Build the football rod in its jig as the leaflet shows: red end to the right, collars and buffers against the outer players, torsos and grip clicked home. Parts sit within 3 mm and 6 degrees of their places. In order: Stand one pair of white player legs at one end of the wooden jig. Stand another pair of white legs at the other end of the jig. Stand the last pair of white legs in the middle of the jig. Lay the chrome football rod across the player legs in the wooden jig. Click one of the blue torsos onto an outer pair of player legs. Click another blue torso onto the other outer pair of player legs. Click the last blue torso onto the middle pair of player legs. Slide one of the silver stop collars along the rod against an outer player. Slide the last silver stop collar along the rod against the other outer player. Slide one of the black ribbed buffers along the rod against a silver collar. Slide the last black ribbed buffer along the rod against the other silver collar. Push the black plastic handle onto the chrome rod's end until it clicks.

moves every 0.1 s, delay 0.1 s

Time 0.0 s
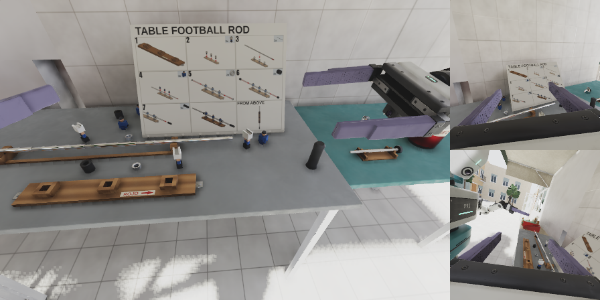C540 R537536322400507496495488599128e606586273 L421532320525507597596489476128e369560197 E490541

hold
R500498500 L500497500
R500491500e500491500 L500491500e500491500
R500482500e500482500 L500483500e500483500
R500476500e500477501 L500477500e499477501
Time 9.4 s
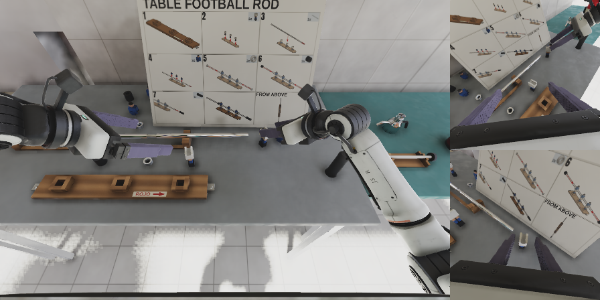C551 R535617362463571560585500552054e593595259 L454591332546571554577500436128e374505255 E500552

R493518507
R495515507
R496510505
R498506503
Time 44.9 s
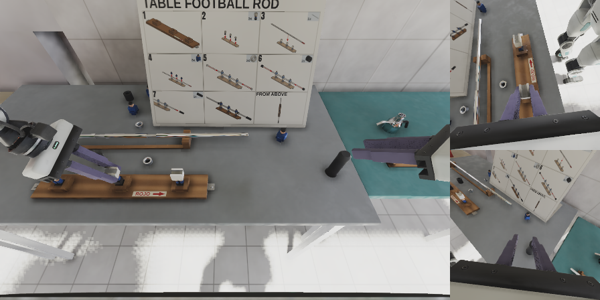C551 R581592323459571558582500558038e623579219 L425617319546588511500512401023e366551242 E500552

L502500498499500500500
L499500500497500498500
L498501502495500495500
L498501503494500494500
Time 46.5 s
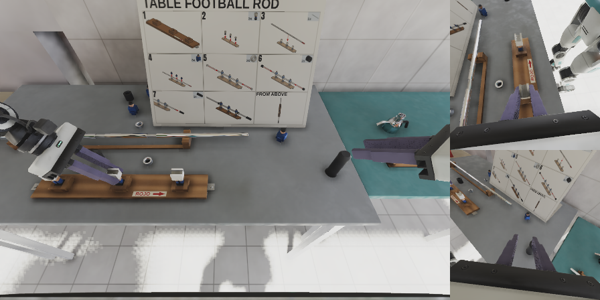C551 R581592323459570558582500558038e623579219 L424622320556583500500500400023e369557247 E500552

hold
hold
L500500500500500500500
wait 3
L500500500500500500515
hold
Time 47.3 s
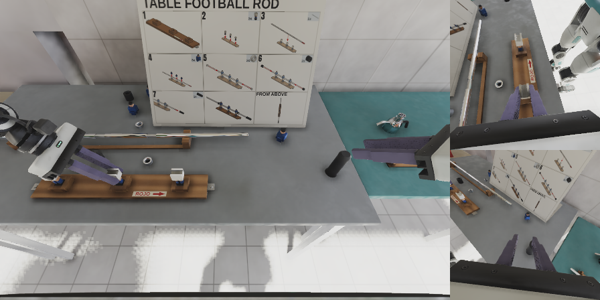C551 R581592323459570558582500558038e623579219 L424622320556583500500500400023e369557247 E500552

hold
hold
hold
hold
L499499500
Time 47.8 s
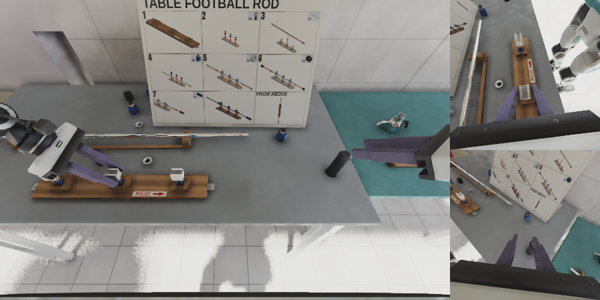C551 R581592323459570558582500558038e623579219 L424621320556583500500500400038e369557247 E500552

L498496500
L496491500
L495484500500499500500
L493478501500498500500
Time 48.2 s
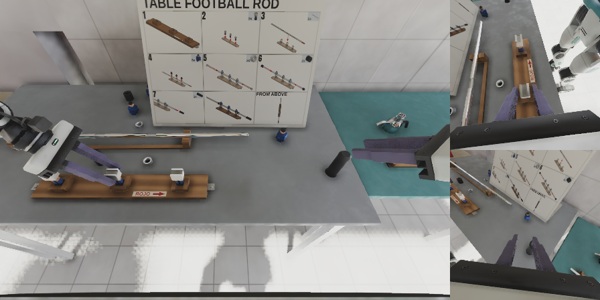C551 R581592323459571558582500558038e623579219 L422617320556583500501500400038e368555247 E500552

L492474504500496499500
L492474507499492498508
L493476509499488498500
L494478512499486498500
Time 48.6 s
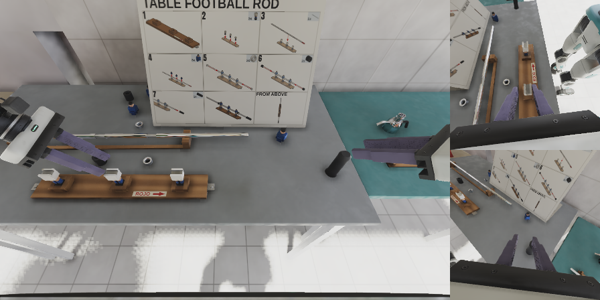C551 R581592323459571558582500558038e623579219 L419606323557582507513499401038e367550244 E500552

L495480514498484497500
L495480516498482496500
L495480515499481496500
L495480515499481497500
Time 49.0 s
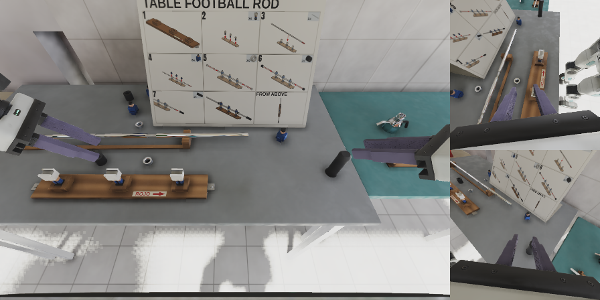C551 R581592323459571558582500558038e623579219 L416597330558579520539495408046e365547242 E500552

L495481515498482497500
L494482515498482497500
L494483515499482497500
L494485515498482498500
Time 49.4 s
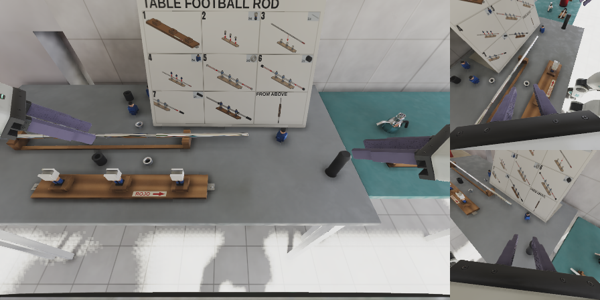C551 R581592323459571558582500558038e623579219 L414589336554577534563491423046e364543240 E500552

L495488514497482499500
L495491514498482499500
L495492514498482499500
L495492514497481499500
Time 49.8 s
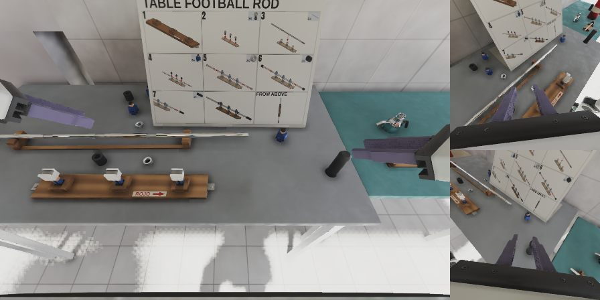C551 R581592323459570558582500558038e623579219 L411584343544578545581487443046e364542240 E500552

L495492514497481499500
L494493515497482499500
L493495516497482499500
L493497518496482500500
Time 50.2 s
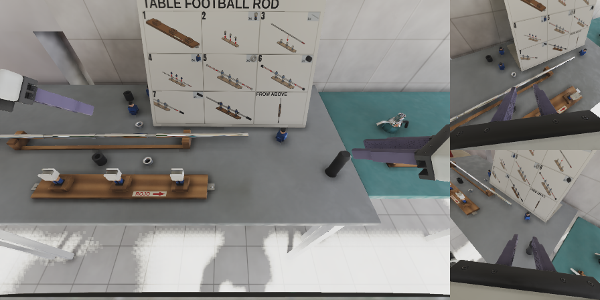C551 R581592323459571558582500558038e623579219 L409581349531580551594483469046e365544245 E500552

L493498520496481500500
L493500521496481501500
L493503521497482501500
L493505523497482501500
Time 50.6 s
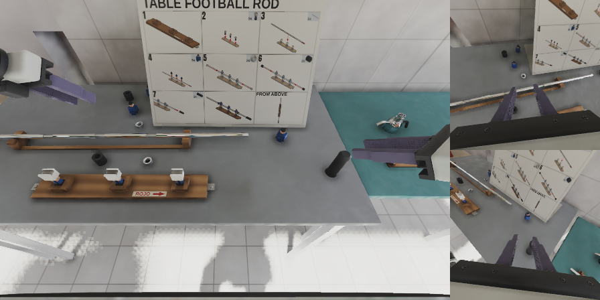C551 R581592323459571558582500558038e623579219 L405581358516583553598483498046e370548255 E500552

L492507524497482502500
L492509525497482502500
L493513524497481503500
L494515522498482504500
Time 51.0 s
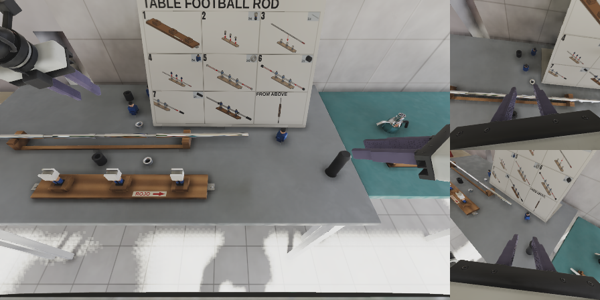C551 R581592323459571558582500558038e623579219 L402586369499586550595486527046e378551268 E500552

L495515519498482504500
L496516516498482505500
L497516513499482505500
L498516509499482505500
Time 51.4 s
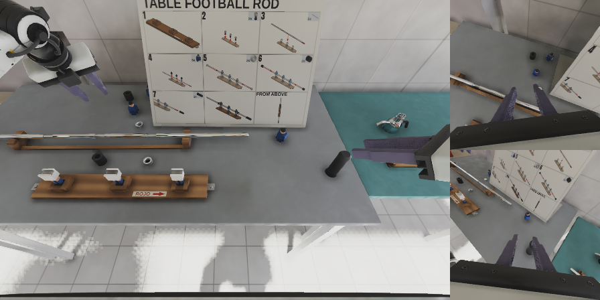C551 R581592323459571558582500558038e623579219 L400593376480587545585493552046e387553279 E500552

L498515505499482505500
L500514503500482505500
L501514501500482506500
L501514498500483506500e520501514
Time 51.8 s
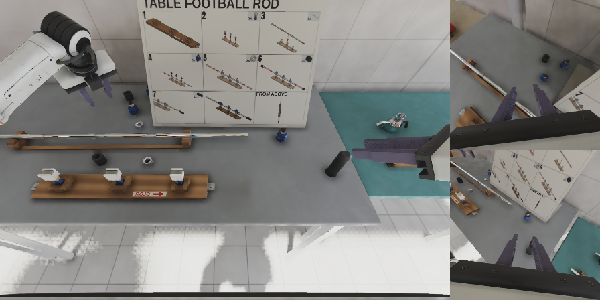C551 R581592323459571558582500558038e623579219 L400599378462585535567500574046e397555286 E500552

L502514496500483505500e518495514
L502515495501482505500e518493513
L504517492501482505500e518494512
L505518490502483506500e518495511
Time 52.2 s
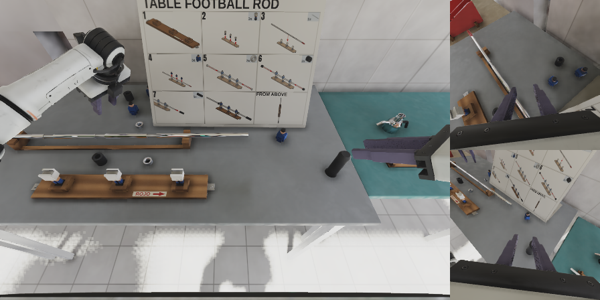C551 R581592323459571558582500558038e622579219 L401607376447581523545504589046e405553292 E500552

L506519488502483506500e520497510
L506520487502482505500e524500510
L506520487503482505500e525504508
L507520486503484505500e526506508
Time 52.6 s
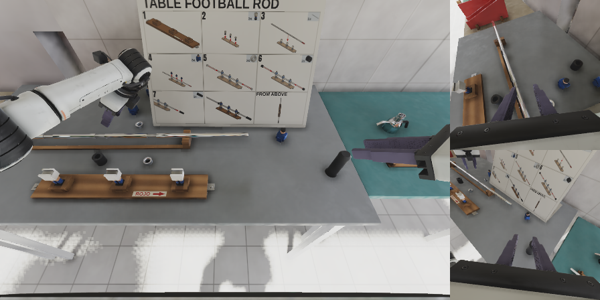C551 R581592323459571558582500558038e623579219 L403615370435575510519503598046e415553296 E500552

L507518487502486505500e526506506
L505514490502488504500e524505505
L504509494501491502500e519503503
L502505497501495501500
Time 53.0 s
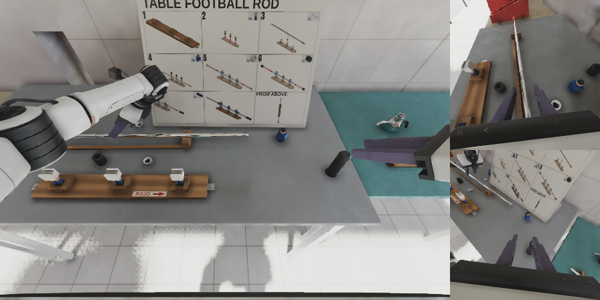C551 R581592323459571558582500558038e622579219 L406621365430571500500501600046e425555298 E500552

L501502499
hold
hold
hold
hold
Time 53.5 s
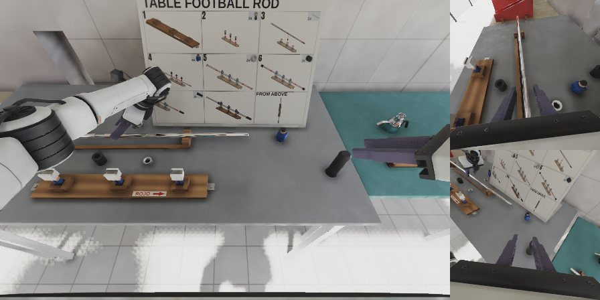C551 R581592323459570558582500558038e623579219 L406622365429571499498500600046e426555299 E500552

L496503499
L491506499
L486510499
L484513499499501500500
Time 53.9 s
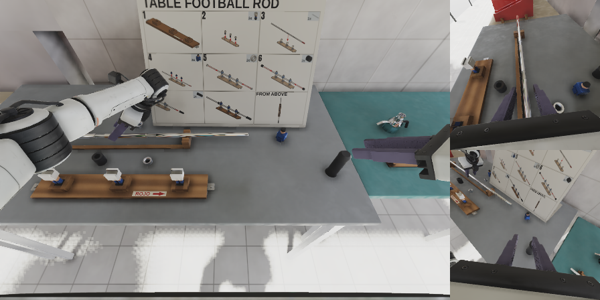C551 R581592323459570558582500558038e623579219 L402624365429571499498500600046e424556298 E500552

L486514499
L489512500
L493509500
L497506500
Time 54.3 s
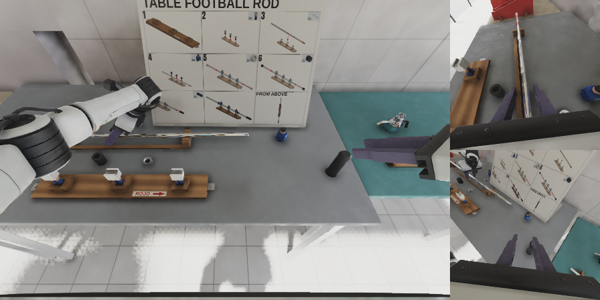C551 R581592323459571558582500558038e623579219 L397630365429571499499501600046e424558297 E500552

L498503500
hold
hold
L500500500500500500460
L500500500500500500460
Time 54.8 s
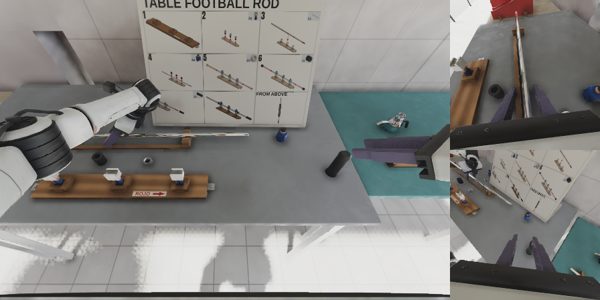C551 R581592323459570558582500558038e623579219 L397630365429571499499501600046e424559297 E500552

L500500500500500500460
L501500500500500500462
hold
L500500500
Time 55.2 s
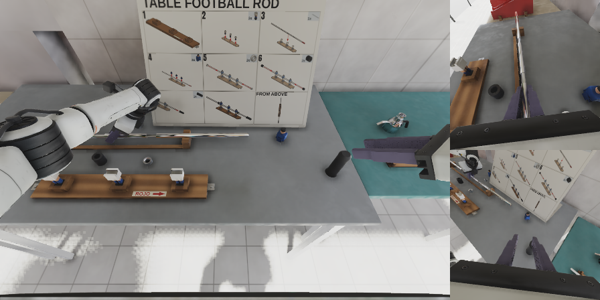C551 R581592323459570558582500558038e623579219 L397630365429571499499501600015e424559297 E500552

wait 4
L500496500
L500491500
L499483500501500501500
L496477499501501501500
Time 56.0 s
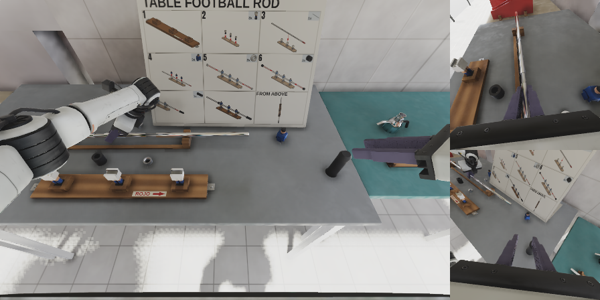C552 R582592323459571558582500558038e623579219 L397628364430572499499500600015e421557297 E500552

L493474496501502502500
L488473494501503502500
L482473491501504501500
L477472488501506501500
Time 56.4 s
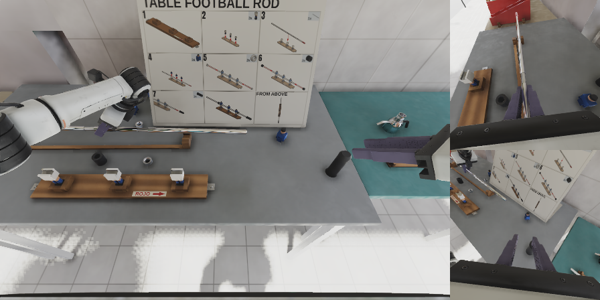C552 R582592323459571558582500558038e623579219 L392617362430571505506498600015e407552293 E500552

L471471484502508502500
L466470482502509502500
L464468482502509502500
L464468482502509501500
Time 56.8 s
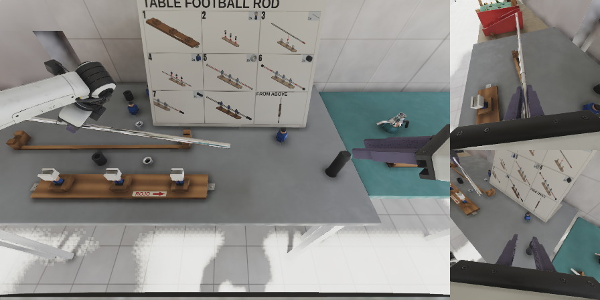C551 R582592323459570558582500558038e623579219 L378605355432570519522495597015e385545279 E500552

L464467481502510501500
L464468480502510502500
L465468481503510502500
L466469482503510502500
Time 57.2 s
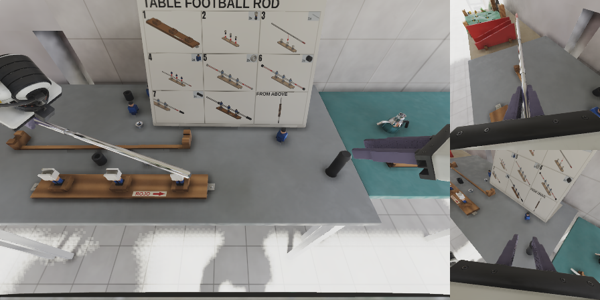C551 R582592323459570558582500558038e623579219 L362592346437569534541492591015e369538257 E500552

L468471482502511503500
L470472481503512503500
L473474481503513503500
L474475481503513504500
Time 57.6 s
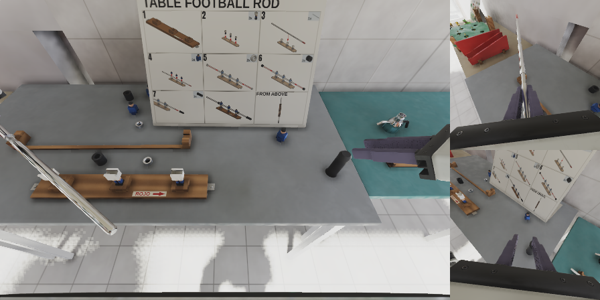C551 R582592323459570558582500558038e623579219 L349580338445567550560490579015e363534233 E500552

L476476481504513505500
L477476480504513505500
L479478477503513504500
L481480475502514504500e509497454
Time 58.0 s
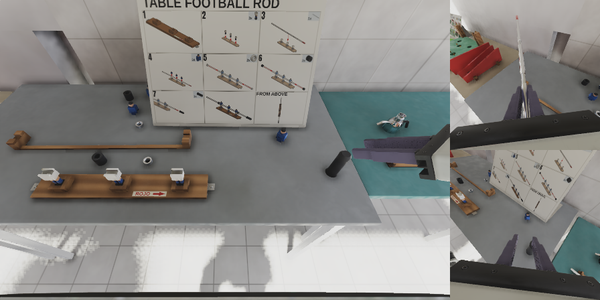C551 R582592323459570558582500558038e623579219 L339571329456561566578490561015e364530210 E500552

L483482472502514505500e512498457
L485483471502513506500e514495460
L487485468501513506500e515498464
L490486467500514506500e515503469
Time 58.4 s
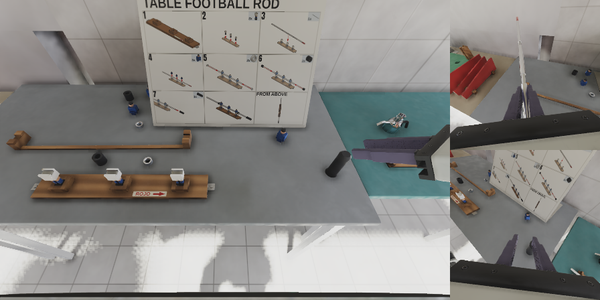C551 R582592323459571558582500558038e623579219 L332565316471558576592495539015e370529192 E500552

L492489465500513507500e514509474
L495491464500513507500
L499495464499513506500
L503498465498513506500
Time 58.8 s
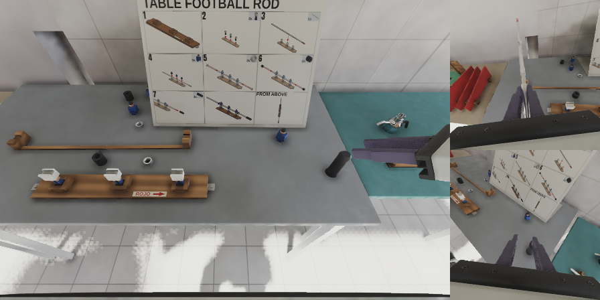C551 R582592323459571558582500558038e623579219 L330562301486556582599504514015e376536181 E500552

L507500467498513506500
L510502470498514506500
L513504474498515506500
L516505478498515505500
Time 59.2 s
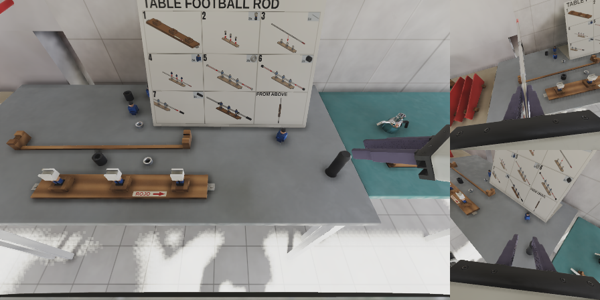C551 R582592323459571558582500558038e623579219 L334563287501558581598514488015e380541176 E500552

L519507483498515504500
L522507487498515504500e498508504
L523508491498515504500e497507505
L524508495499515503500
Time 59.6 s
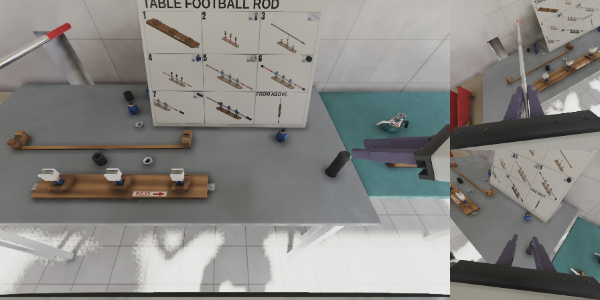C551 R582592323459571558582500558038e623579219 L343567281518562576591519463015e381544177 E500552

L525509498499516503500
L526508502500517502500
L527509506500517501500
L528510509501517501500
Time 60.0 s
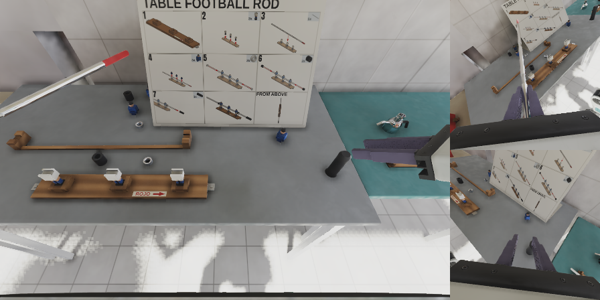C551 R582592323459571558582500558038e623579219 L355571282536564568577521439015e378545180 E500552

L529510511501516501500
L529510513500516501500
L530511515500515501500
L531512517501515501500e488501522
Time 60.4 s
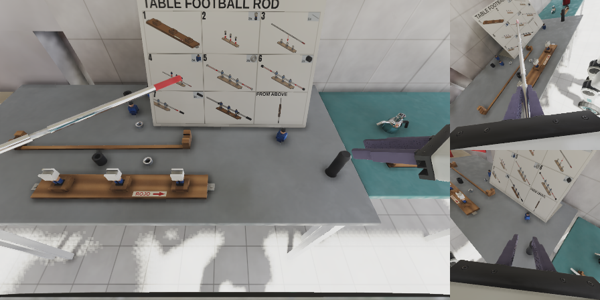C551 R582592323459571558582500558038e623579219 L368577288551566556557523421015e373544187 E500552

L533514520501514501500e488501524
L534517522501513501500e488498525
L536518524501512501500e488495527
L537519525502512500500e488494531
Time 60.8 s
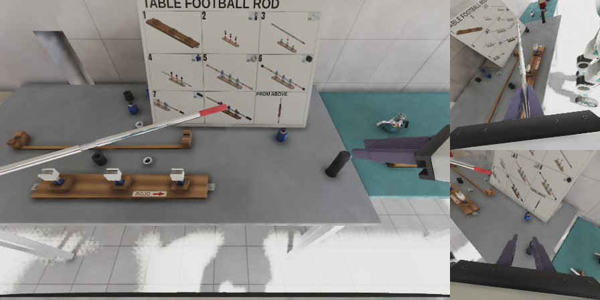C551 R582592323459571558582500558038e623579219 L383585298560567543538524411015e368543198 E500552

L537520525501512500500e488491536
L537520526501512501500e489490540
L537520526501512501500e491489544
L535519525501511501500e493487547
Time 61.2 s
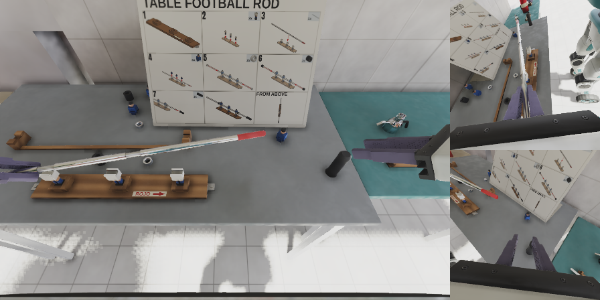C551 R582592323459571558582500558038e623579219 L400596310567567531518525405015e363539215 E500552

L531517523501510501500e497487545
L526515519501508501500
L520510515501506500500
L514506511501504500500
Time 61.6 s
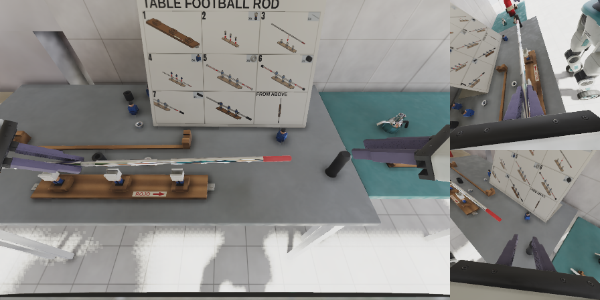C552 R581592323459571558582500558038e623579219 L412603319570568521504526403015e363534232 E500552

L509503507501502500500
L505502504500501499500
L503499501
L501498500500501499500
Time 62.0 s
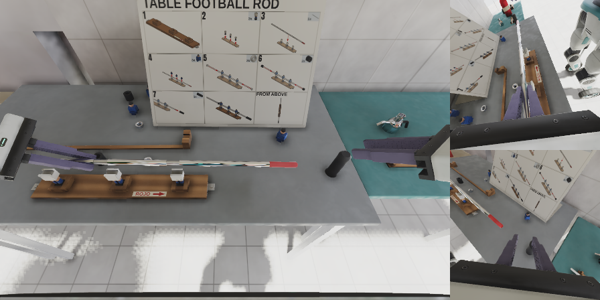C551 R582592323459571558582500558038e623579219 L415605321571568519502526403015e363533237 E500552

hold
L501497500500501498500
hold
L500498499
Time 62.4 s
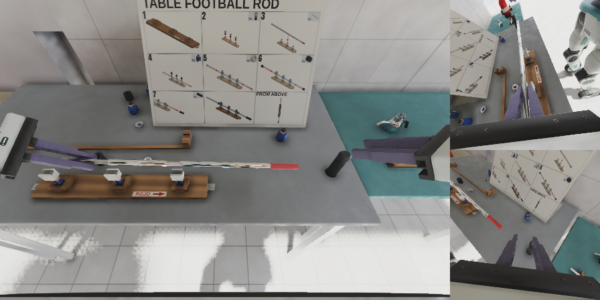C551 R582592323459571558582500558038e623579219 L415605321571568518500526403015e363533238 E500552

hold
hold
hold
hold
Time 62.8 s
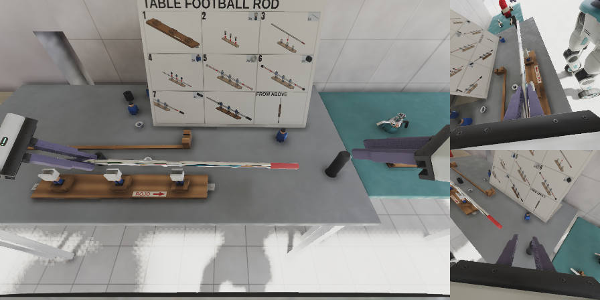C551 R582592323459571558582500558038e623579219 L415605321571568519501526403015e363533238 E500552

hold
Le500504500
Re500500501 L500498500500501499500e500506499
Le501506499
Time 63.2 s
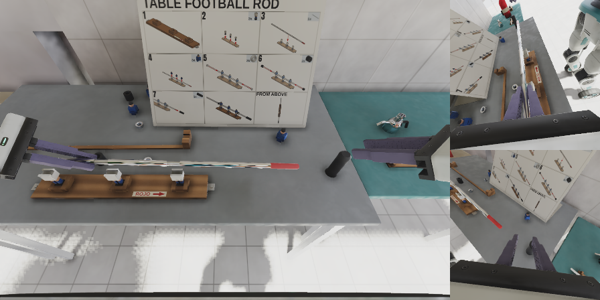C551 R581592323459571558582500558038e623579219 L415605321571568518500526403015e363534238 E500552

hold
Re500500499 L500496501501499498500e500505497
Le500505497
hold
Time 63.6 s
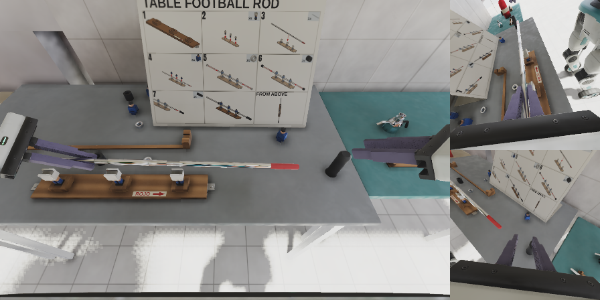C551 R581592323459571558582500558038e623579219 L415605321571568518500525403015e363536237 E500552

Re500500500 Le500505499
L501497500500500499500
Re500500500 L500498499e500506498
Le501507498
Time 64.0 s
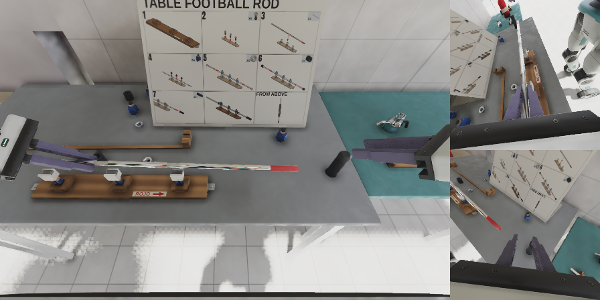C551 R582592323459571558582500558038e623579219 L415605321571568518500526403015e363538236 E500552

hold
Le501504498
hold
Le501507498
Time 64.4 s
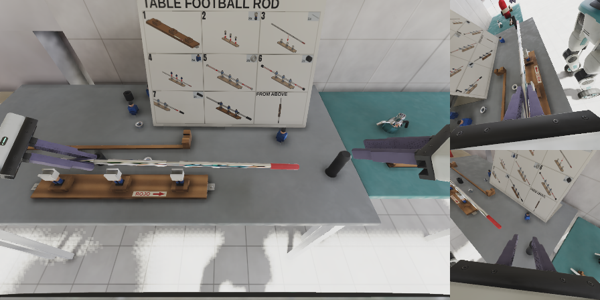C551 R582592323459571558582500558038e623579219 L415605321571568518500525403015e363540236 E500552

Le501511498
hold
Le501509498
Le502514497
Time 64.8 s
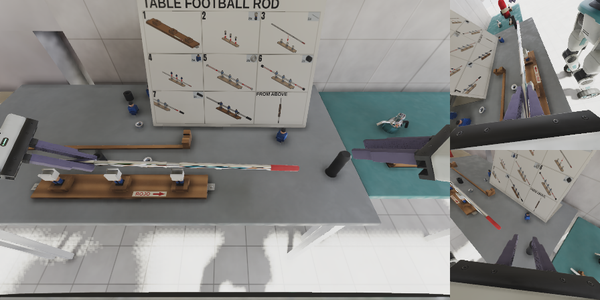C551 R582592323459571558582500558038e623579219 L415605321571568518500526403015e364544235 E500552

Le502514497
Le503516498
Le504520498
L501497500e506524498
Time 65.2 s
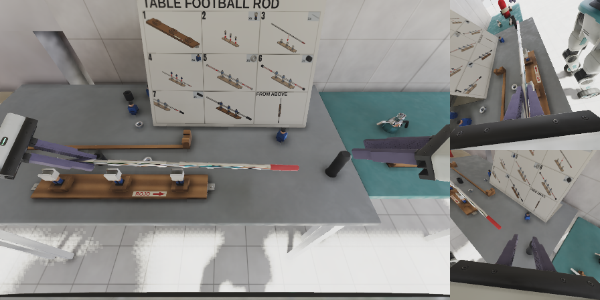C551 R582592323459571558582500558038e623579219 L414605321571568518500525403015e365552234 E500552

L501497500e508527499
Le510529500
Le513532502
Le515532503
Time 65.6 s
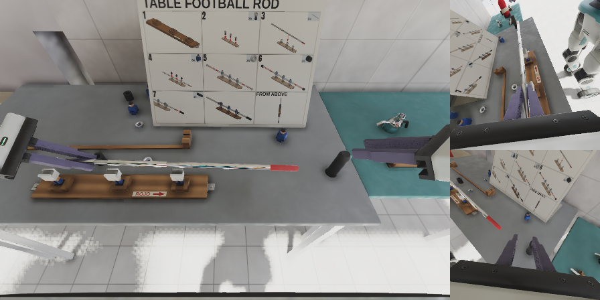C551 R582592323459571558582500558038e623579219 L415605321571569518500525403015e369564234 E500552

hold
Le504508502
hold
hold
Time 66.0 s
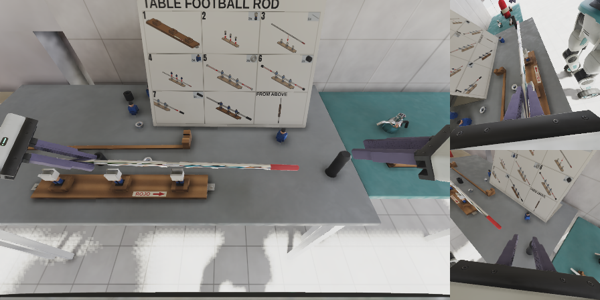C551 R582592323459571558582500558038e623579219 L415605321571568518500525403015e372569234 E500552

hold
hold
L500498500500501497500
L500498500500501496500
L501499500501501496500
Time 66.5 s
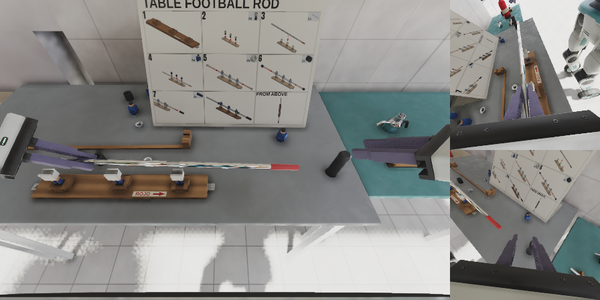C551 R581592323459571558582500558038e623579219 L415605321572567517500525403015e372570235 E500552

L500502499501500496500
L500505499500500496500
L501506500500500497500
L501506500500500498500
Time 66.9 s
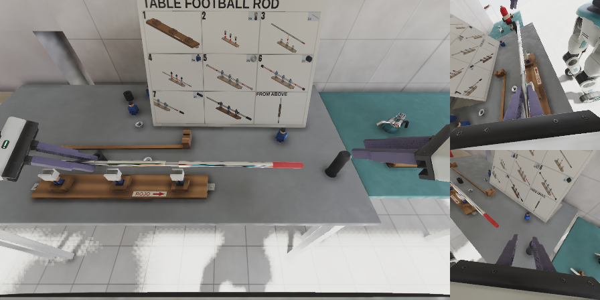C551 R582592323459571558582500558038e623579219 L415607321576563517500526403015e374572235 E500552

L500505499
L500503499
L500501500
hold
